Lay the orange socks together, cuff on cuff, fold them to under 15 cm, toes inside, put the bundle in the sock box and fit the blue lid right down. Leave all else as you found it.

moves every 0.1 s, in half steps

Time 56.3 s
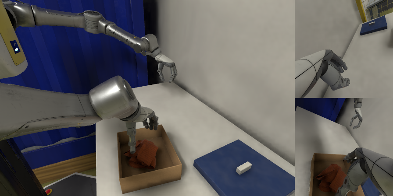C527 R489586342500600500547500588104t509490633i525613635m507613635r489613632e448495248 L524575448500600500408500539026t515470634i525428635m507428635r489428631e421493483

R497498501
hold
hold
hold
R496498500500506500500t501506501i500497501m500497500r500497500
R495498502500514500500t501509501i500493501m500493500r500494500
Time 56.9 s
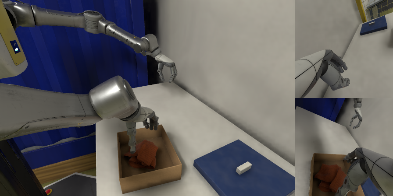C527 R489586342500600500548500588104t509491633i525612635m507612635r489612632e448496248 L524575448500600500408500539026t515470634i525428635m507428635r489428631e421493483

R492498503500524500500t502511500i500490500m500490500r500491500e486534497
R491498505500532500500t502510500i500490500m500490500r500490500
R491498505501536498500t502510500i500491499m500490500r500489500
R491500505499538497500t502510500i500491500m500490500r500489500
R491500505498538499500t502510500i500490500m500489500r500490500
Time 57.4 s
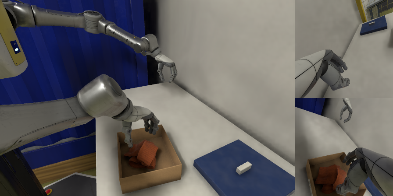C527 R488586343500600500571500571071t512508634i525595635m506596635r489596632e441508246 L524575448500600500408500539026t515470634i525428635m507428635r489428631e421494483

R491498505500536500500t501504500i500495500m500495500r500495500
R491498505500536500500t501503500i500495500m500495500r500495500
R491500505498536499500t500502500i500499500m500499500
R492498507498536499500t501513499i500493500m500496500
R492498507498536499500t500501500i500498500m500498500
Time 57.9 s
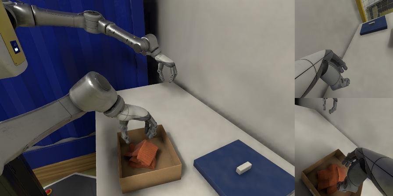C527 R487587344500600500589500546058t513515634i525588635m506589635r489588632e435524249 L524575448500600500408500539026t515470634i525428635m507428635r489428631e421494483

R491500505498538499500t500507499i500495499m500496499e495558529
R491500505498536499500t499494501i500502500m500499500
R490498506500536500500m500501500
R490500506500536500500
R493500505498536499500t500498500m500501500
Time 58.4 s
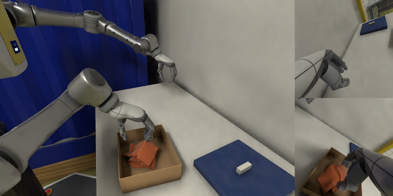C527 R485587345500600501599500510055t513515634i525587635m506587635r489588632e432538257 L524575448500600500408500539026t515470634i525428635m507428635r489428631e421494483

R493500505498536499500
R493500505498536499500
R491500505497538501500e506550550
R490498506497538501500
R492498507498536499500
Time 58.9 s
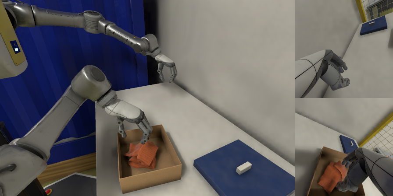C527 R483587346500600500597500476056t513515634i525587635m506587635r489588632e431552269 L524575448500600500408500539026t515470634i525428635m507428635r489428631e421494483

R492500507498536499500
R494498508500534500500e491550563
R496496512500528500500e436588602
R496498507500524500500e388610641
R491502500497522501500e387590647
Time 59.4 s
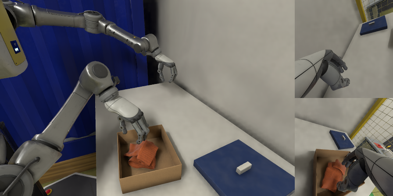C527 R483587347500600502586501449056t513515634i525587635m506587635r489588632e418571291 L524575448500600500408500539026t515470634i525428635m507428635r489428631e421494483

R489502499496518500500e429550608
R493502501496512498500e468522565
R497502501498506499500
hold
hold
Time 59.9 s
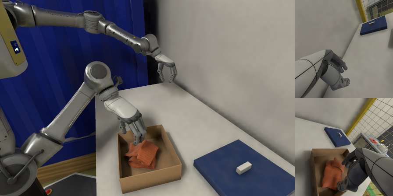C527 R481587347500600500581501441056t513515634i525587635m506587635r489588632e407578307 L524575448500600500408500539026t515470634i525428635m507428635r489428631e422494483

hold
R497496501
Rt501509501i501511499m500505501r500501500
Rt507539498i502531494m500522502r499512500
Rt512566485i503551482m499546497r497535496
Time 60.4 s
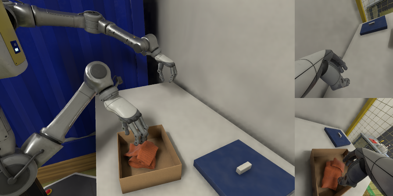C527 R481587347500600500581500441051t516539635i526609632m507602638r488596632e407578306 L524575448500600500408500539026t515470634i525428635m507428635r489428631e422494483

Rt515575467i503551474m498563480r494555484
Rt512555466i502529482m498547479r494548479
Rt506527479i501511491r496525484
Rt501504496i500506494m500508493r498510491
Rt499494505i496494506m500496503r499505495
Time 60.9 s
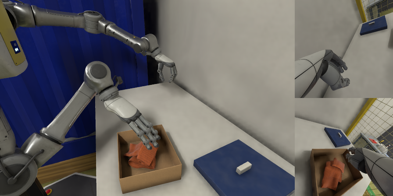C527 R481587347500600500581500441038t530602603i528652608m505660616r482652610e407578306 L524575448500600500408500539026t515470634i525428635m507428635r489428631e422494483

Rt497486503i490461525m499456520r500478514
Rt496471495i491424530m500405504r504422515
Rt494454485i494421516m502402464r507397478
Rt495461484i500442501m503440446r507424448
Ri501471497m502482462r503472451
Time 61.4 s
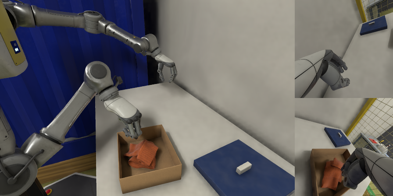C527 R481587347500600500581500441000t523554591i518560637m506548587r489544585e407578306 L524575448500600500408500539026t515470634i525428635m507428635r489428631e422494483

Rt499492493r501496478
Rr500500493
R503500499t500498498i500496499m500500499
R522504486500496500500i500497499e499502511
R547508472500492500500e504500504
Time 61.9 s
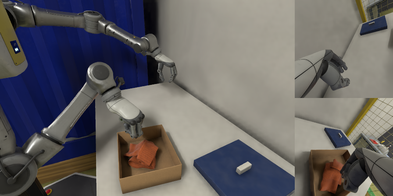C527 R485588345499600500582501443000t523548587i518552635m507547580r489543572e407578307 L524575448500600500408500539026t515470634i525428635m507428635r489428631e422494483

R563512462501488498500t500499500
R570514457499486497500
R563520462499488497500
R550526471501492498500
R529534483501494498500
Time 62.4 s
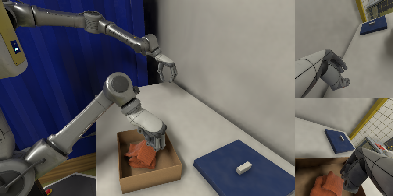C527 R501594336499600500587501451000t522548587i518552635m507547580r489543572e412576301 L524575448500600500408500539026t515470634i525428635m507428635r489428631e422494483

R508542493
R496546498499500497500e486500493
R495544502
R490532506
R484518510
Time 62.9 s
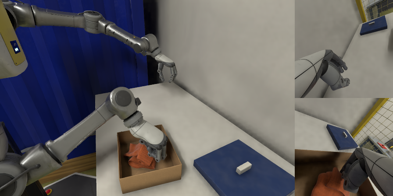C527 R501605336500600500587500451000t522548587i518552635m507547580r489543572e409576299 L524575448500600500408500539026t515470634i525428635m507428635r489428631e421494483

R478504514
R475496514
R477490515
R479482514
R480476513
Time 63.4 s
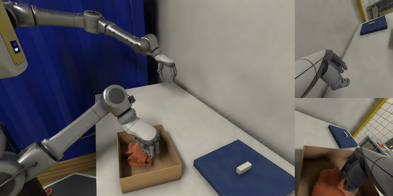C527 R495603340500600500587500451000t522548587i518552635m507547580r489543572e405577301 L524575448500600500408500539026t515470634i525428635m507428635r489428631e421494483

R480472513
R478474514
R474476516e503502508
R471480519
R467484522
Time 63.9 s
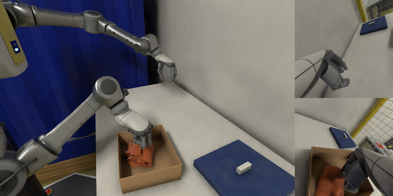C527 R489597344501600500587500451000t522548587i518552635m507547580r489543572e404578303 L524575448500600500408500539026t515470634i525428635m507428635r489428631e422494483

R464492523
R463500524
R464506523
R467508522
R467510522
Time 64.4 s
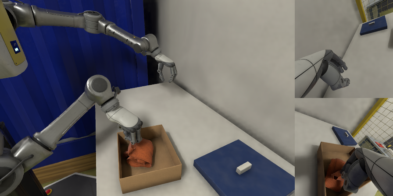C527 R481598350500600500587500451000t522548587i518552635m507547580r489543572e398579307 L524575448500600500408500539026t515470634i525428635m507428635r489428631e422494483

R468512520e486502506
R471506517
R478492514
R489466508
R497440501
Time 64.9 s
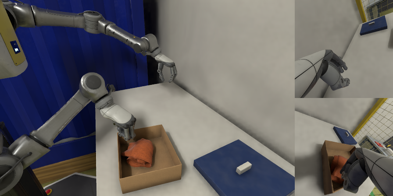C527 R476595353501600500587500451000t522548587i518552635m507547580r489543572e395580309 L524575448500600500408500539026t515470634i525428635m507428635r489428631e422494483

R501432498
R501440498e542502519
R501462498
hold
hold
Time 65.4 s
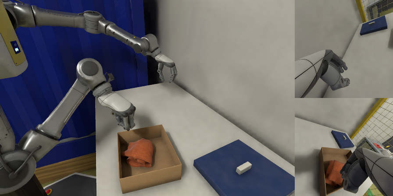C527 R476585353500600500587500451000t522548587i518552635m507547580r489543572e401580312 L524575448500600500408500539026t515470634i525428635m507428635r489428631e422494483

hold
Rt500500502i500503501m500500501
Rt498498519i499518504m499501512r500499505
Rt493481540i500536504m499512534r499501525
Rt489457543i503544501m499543549r498529553
Rt489447525i504535498m501556540r499559552
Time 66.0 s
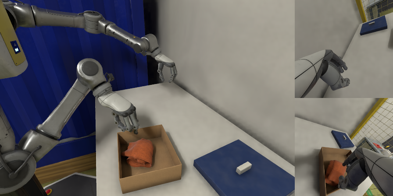C527 R476585353500600500587500451049t513518633i520594639m506573627r488556617e402580312 L524575448500600500408500539026t515470634i525428635m507428635r489428631e421494483

Rt493464506i503525495m501545517r501558530
Rt497483498i504513497m501524502r501536506
Rt499493498m500513499r501517498
Rr500511498
hold
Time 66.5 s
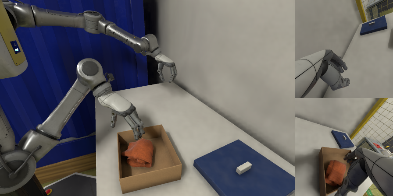C527 R476585353500600500587500451104t509490633i525613635m506612635r489612631e402580312 L524575448500600500408500539026t515470634i525428635m507428635r489428631e422494483

R512498495500502500500t501505501i500496501m500493501r500496500
R540496486500506500500t501509501i500492500m500489500r500490500
R568496476500510500500t502512501i500490500m500488500r500488500
R589496468500514500500t502511500i500491500m500490500r500489500
R600496465499516497500t502510500i500491500m500490500r500490500e563494531
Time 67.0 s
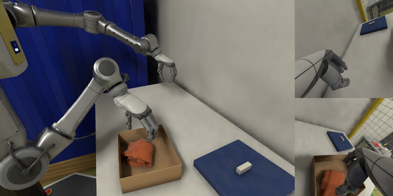C527 R492585347499600500583501444079t511504634i524600636m506597635r489598631e411579314 L524575448500600500408500539026t515470634i525428635m507428635r489428631e422494483

R601496463499516497500t502510500i500490500m500489500r500490500e564492534
R600496465499516497500t502510500i500489500m500489500r500489500e572486522
R600496465499516497500t502510500i500489500m500489500r500489500e580480510
R601498463499516497500t502510500i500489500m500494500r500490500e581476509
R601500463499518497500t501508500i500495500m500495500r500495500e580472510
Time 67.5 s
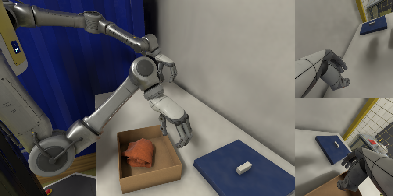C527 R520585338499600500574501433047t514520634i524582636m506582635r489581631e430576319 L524575448500600500408500539026t515470634i525428635m507428635r489428631e421494483

R601500463499522497500t500502500i500495500m500496500r500497500e579468512
R600502465499524497500t500498500i500499500m501500500e581464516
R600504465499524497500t500505499i500495499m500498499e581460518
R600506465499526497500t500501500i500498500m500499500e581454520
R601506463499528497500t500502500m500499500
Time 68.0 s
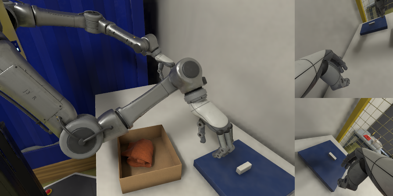C527 R547587328498600501557501418040t514523634i524578635m506579635r489579631e451566324 L524575448500600500408500539026t515470634i525428635m507428635r489428631e421493483

R601508463497528496500t500508499i500495500m500497500
R590506466497526496500t500500501i500501500m500499500
R573504474500520496500t500498500
R547500481500514496500m500501500
R518498491
